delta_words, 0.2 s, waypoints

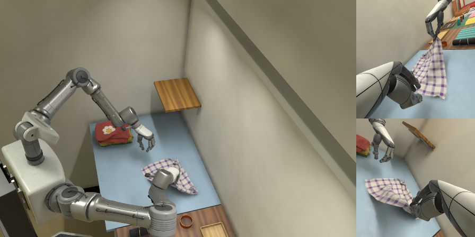R 68 1475 1091, 5 99 10, 45 -11 88, 0, tips 20 55 130, 26 63 137, 5 49 131, -11 52 131. L -80 1514 1352, 2 98 -19, -96 7 27, 13, tips 16 -36 134, 25 -65 135, 7 -65 135, -11 -66 131. Base. Camera 2435, 5 68 73, 100 -7 0

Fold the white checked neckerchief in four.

R right 6 up 34 away 5 tipaway 2 tipright 1t502521488i496476489m501499499r500500500 L left 4 up 13 away 1 tipnear 4 ccw 1 tipleft 1 open 5t500502500i500498500m500498500r500498500 B500500500
